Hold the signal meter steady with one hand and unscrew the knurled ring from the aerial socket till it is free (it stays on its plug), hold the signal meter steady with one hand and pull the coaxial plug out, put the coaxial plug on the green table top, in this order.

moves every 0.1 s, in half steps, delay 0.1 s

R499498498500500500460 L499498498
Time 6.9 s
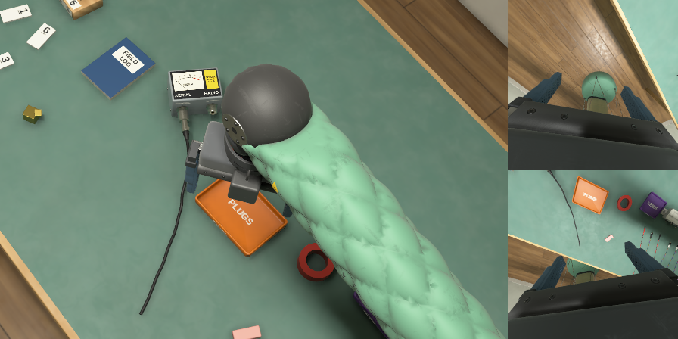C563 R526722349500600500598500479110e598686246 L387725355500600500598500479110e266690324

R499502504502500501460 L509500505
R499508510503498503460 L525502513500498500500
R500516521507498504460 L549506526500496500500
R501524527509498507460 L566512538500494500500
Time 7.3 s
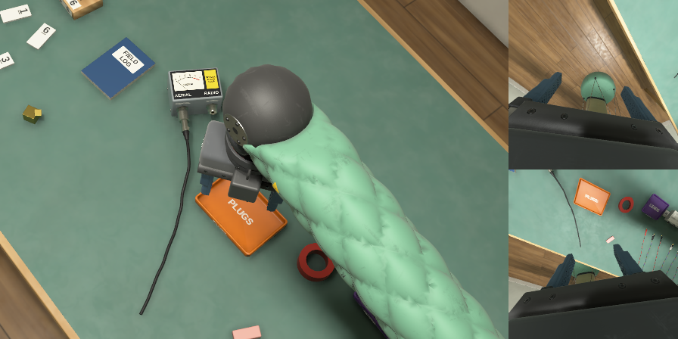C563 R526723350499600501598502480067e598687246 L391726358500600500598500480110e269690327

R499532533510496509475 L579516545498492499500e581496558
R500534535512496510500 L584516547498492499500e587496558
R498534537514496508500 L588516548500494500500e592498557
R498532537514496508500 L590516549501494498500e595500554
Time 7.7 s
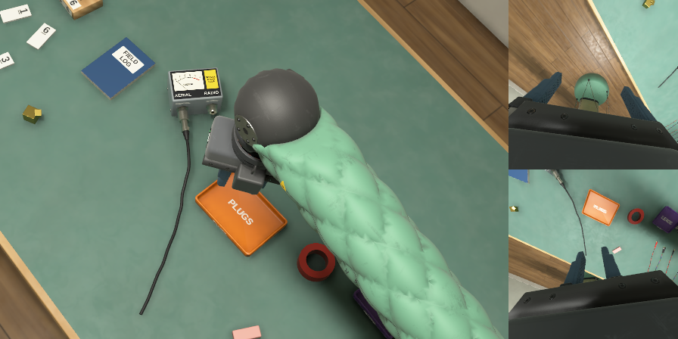C563 R526731358492599509598509483031e598691247 L408730368500600498599500485110e284688338

R498534537514496510500 L588516550501492498500e596502550
R496532536514496510500 L586518549500492500500e597506546
R495534538512496508500 L590520551500492500500e601512546
R495534538512496508500 L589520552501492498500e601514541
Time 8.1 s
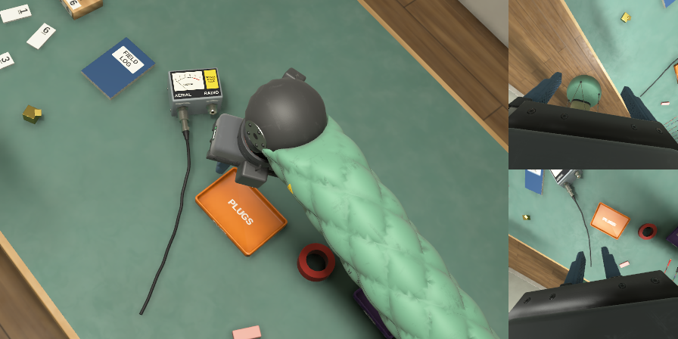C563 R526739367485597518598517487031e599696248 L428734379499600497600500491110e303687348

R493534538514496510500 L587518552501492498500e600510535
R494534536514496510500 L586518549501492498500
R496534536514496508500 L588520548501492498500
R493532538514496508500 L588522550500492500500
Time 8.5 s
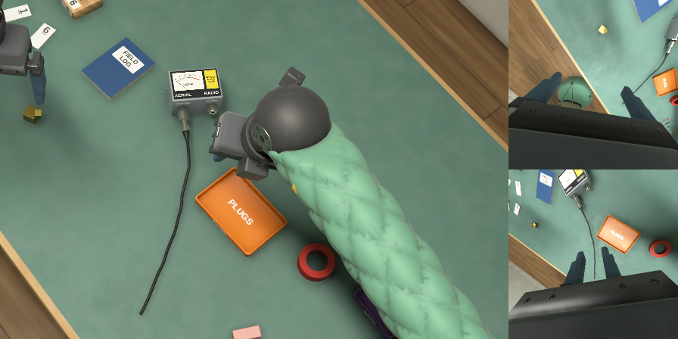C563 R525748376477594527596526493031e599702250 L450739392500600496600500498110e328689356

R492534537514496510500 L587524552500494500500
R492534535512496510500e494522521 L585522551501494498500
R492534535512496508500 L586524549501492498500
R490534535514496508500 L586526549501492498500
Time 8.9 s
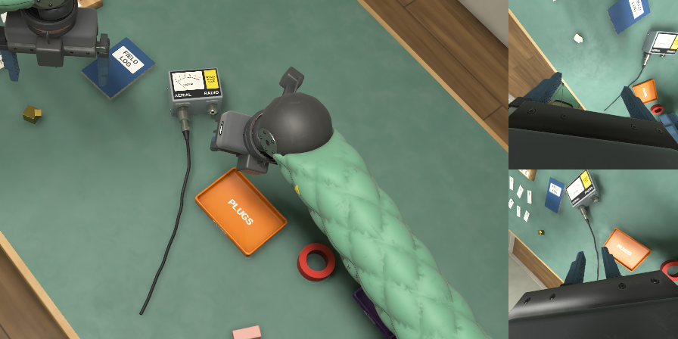C563 R524756385470589534595533498031e599707253 L469745403500600495600500503110e350693360

R492536535514496510500 L586528549500492500500
R492536535512496510500 L586530549500492500500
R489534532512496510500 L584530547502492499500
R486534534514496508500 L584532549502492499500
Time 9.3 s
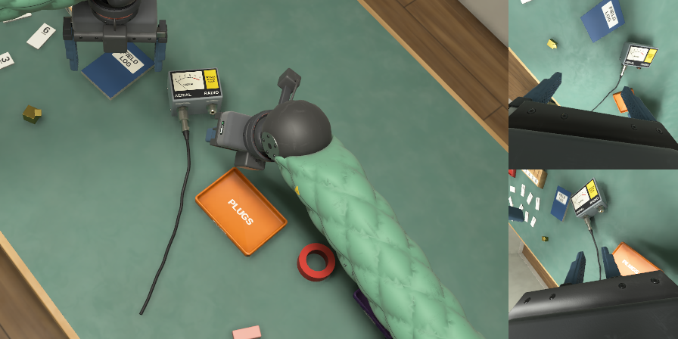C563 R523764392463584540592539504031e598712255 L486751413500600494600500508110e368697360

R487534532514496508500 L581536546500492500500
R485534531512496510500 L581540544501492498500
R484534529512496510500 L574548540501494498500
R483532524512498508500e490530522 L561550534502494501500
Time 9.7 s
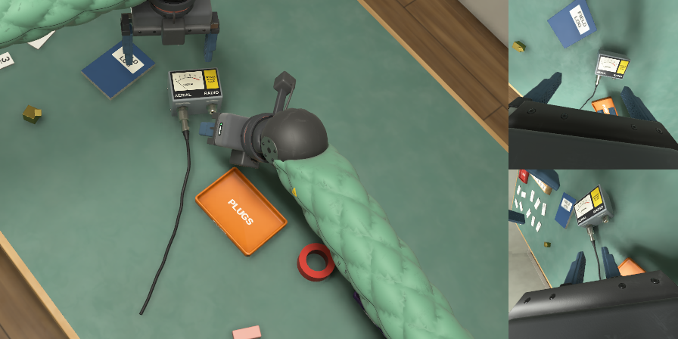C563 R520773400455576547589545511031e597720259 L506762425501600493599500514110e402706354

R484528518510498507500 L543550523502494501500
R485520515509498505500 L526548512
R489512509505498504500 L505534504502496499500
L497514497
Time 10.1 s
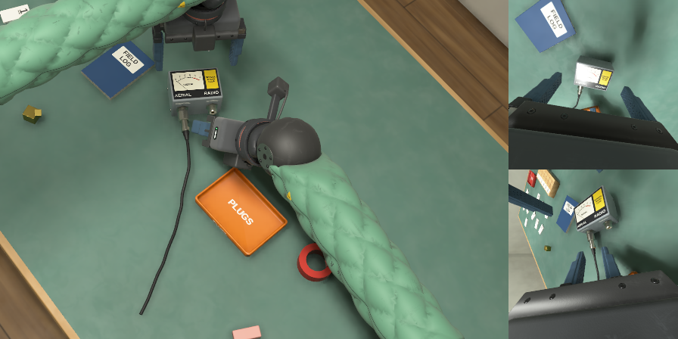C563 R518778403452572550587548515031e596723260 L514772429501600493598501517110e416713348

R494496498
hold
hold
R499498498 L495498495
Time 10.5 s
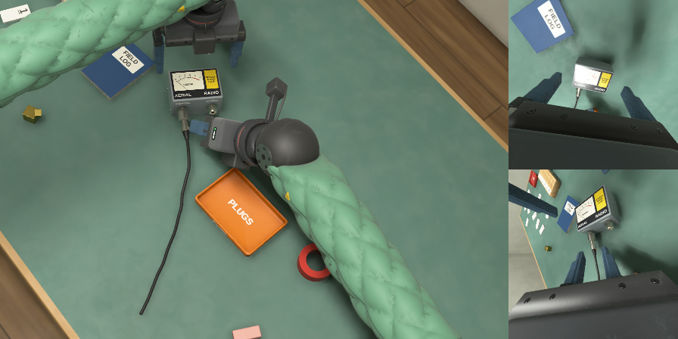C563 R517779403451571551586548516031e596724260 L514773429501600494598500518110e416714348

hold
hold
hold
hold
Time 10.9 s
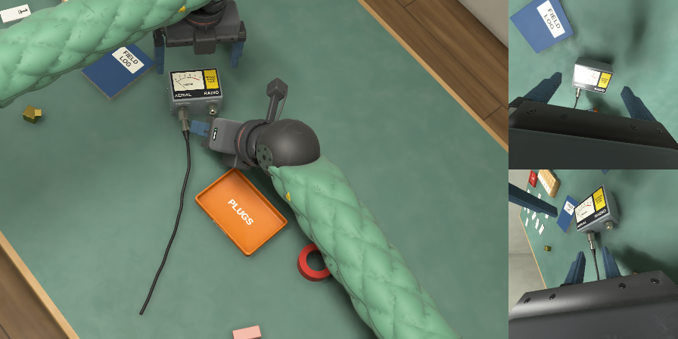C563 R517779403451571551586548516031e596724260 L514773429501600494598500518110e416714348

hold
R494494498
R494492498
hold
R497494497
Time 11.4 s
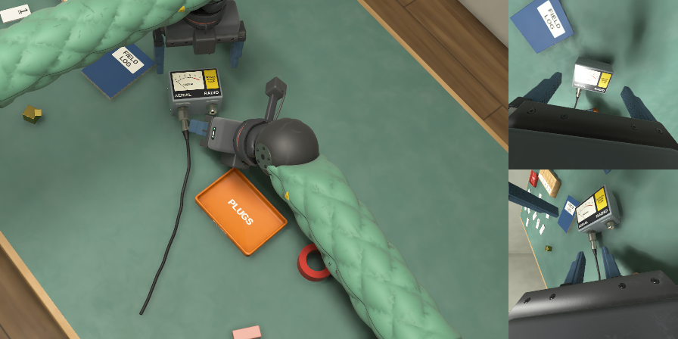C563 R517778403451571551586548516031e596724260 L514773429501600494598500518110e416714348

R497496497
hold
R496500501499500502500 L493512494500502500500
R491508508500502508500 L494540492
R490514512498502514500 L494562492
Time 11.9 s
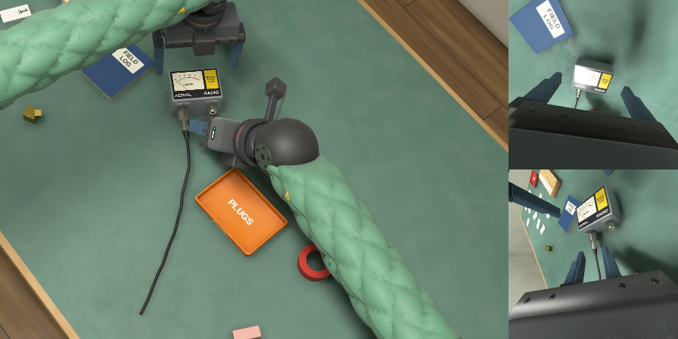C563 R516779404449570551585551515031e596725261 L514777428501600493598500517110e416716348

R490516514498500514500 L494566492
R492512514498500514500 L496554491
R490514512498502516500 L495538490
R491508508499502512500 L494520492
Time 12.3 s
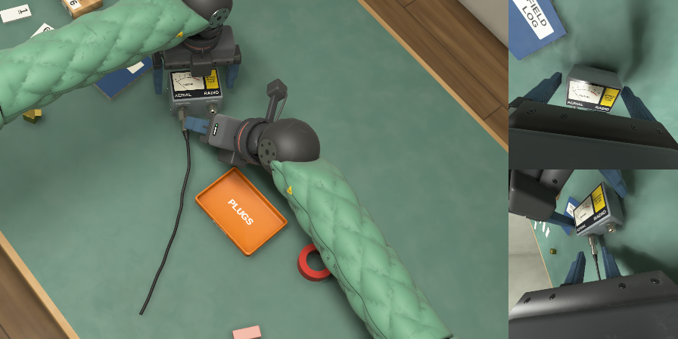C563 R515783407442565549579560513031e594731263 L514790428501600493598500517110e416722348

hold
hold
hold
hold
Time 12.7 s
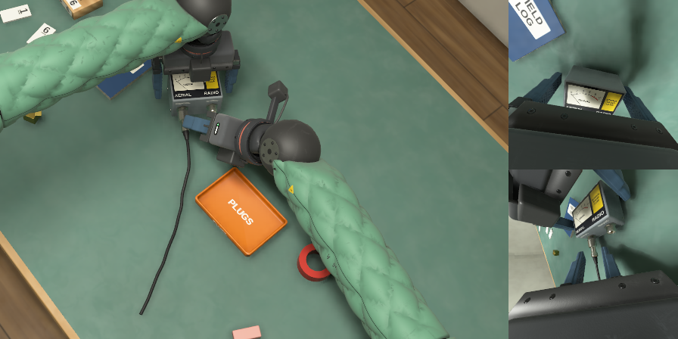C563 R514784408441563549577562513031e594732263 L513791428501600493598500517110e416723348

hold
hold
R493502504498500506500 L495498495500500500460
R489508509499500512500 L497498497500500500460
R486512513498500516500 L497498497500500500460
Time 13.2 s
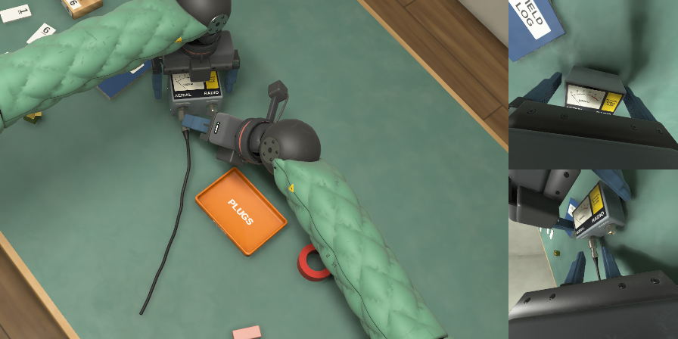C563 R513785409438561549574566513031e593735264 L514791428501600493598500518089e417723348

R486510513498500516500 L495496495500502500460
R485508510498500514500 L493496494500500500490
R483506510498500514500e477556521 L493496494500500500490
R480506511498500516500e474570518 L494498492500500500490
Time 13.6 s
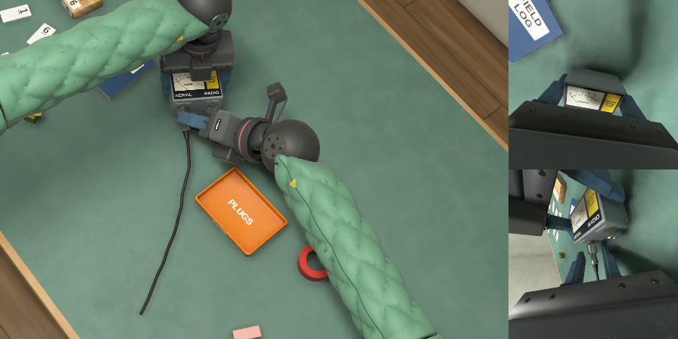C563 R511788411432556548567573511031e591740266 L514791428501600493598500517085e417723348

R483510510498500516500e473574515
Re480552513 L495500495
hold
R496496499
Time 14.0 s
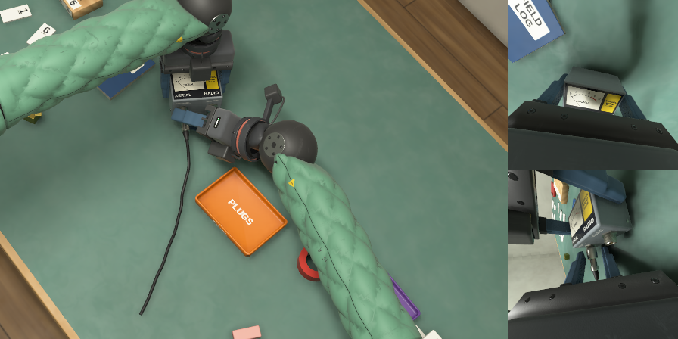C563 R509789413427550547561579510031e588750267 L514791428501600493599500517085e417723348

hold
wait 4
R501496498
hold
hold
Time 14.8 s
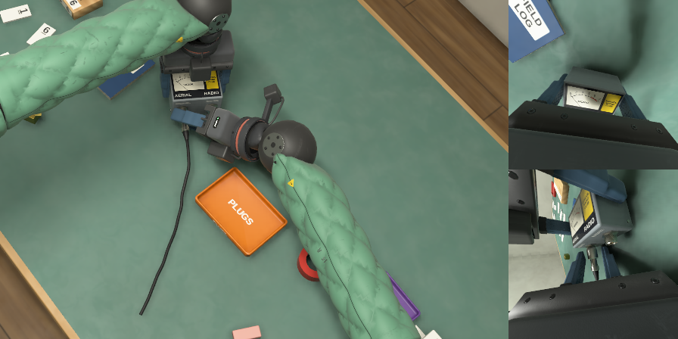C563 R509790413427550547561579510031e588751267 L514791428501600493599500517085e417723347

hold
R496496499502500492469
R496498499503502482500
R498498499505502466500
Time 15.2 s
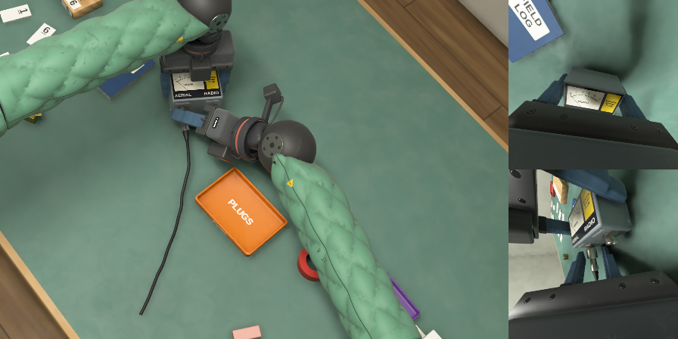C563 R508790413431554548566575511020e589748267 L514791428501600493599500517085e417723347

R501498498508500450500
R502500499508500442500
R502500499509500438500 L493500494
R502500499510498436500
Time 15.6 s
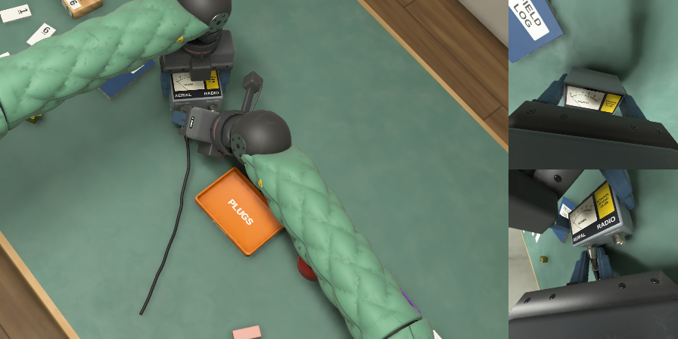C563 R509790413453572552587547514017e589737271 L514791428501600493599500517085e418724347

R502500499510498436500
R502500499510500436500
R502498499509500438500 L493500494
R502498499509498438500
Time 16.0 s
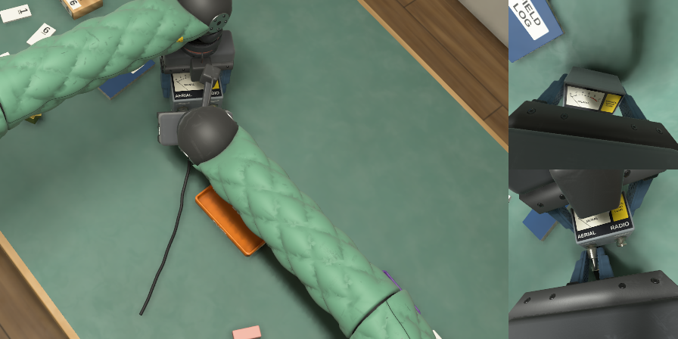C563 R510790413491581558599500516017e586725277 L514791428501600493599500517085e418724347

R502498499510498436500
R502498501510500436500
R500498500507500438500e455484556
R500496500507500440500
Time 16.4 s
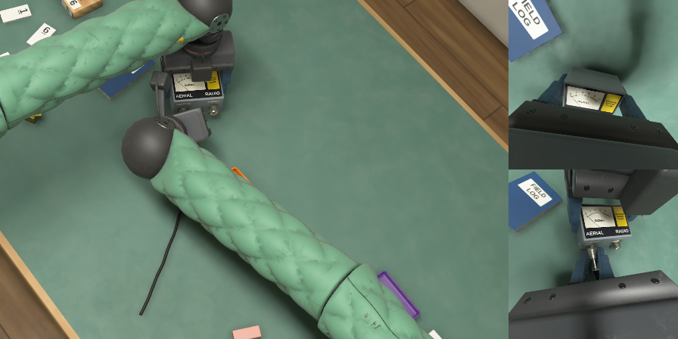C563 R511790413532569565584448513017e577718289 L514791428501600493599500517085e417723347

R500496500508500444500
R500496500506500450500
R500496500505500462500
R500496500502500480500
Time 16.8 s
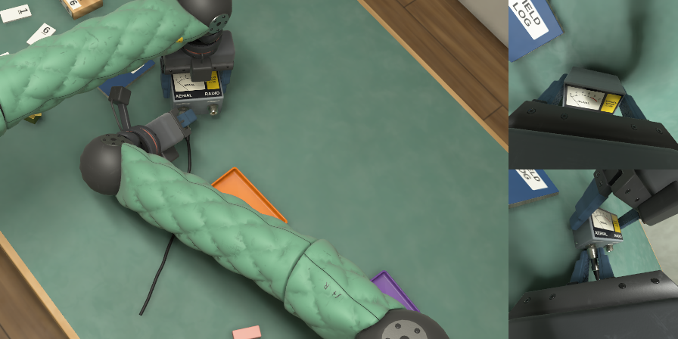C563 R511789414553549569560421510017e570715297 L514791428501600493599500517085e417723348

R501498498
hold
hold
R498498499499502510511
R498500499495502524500
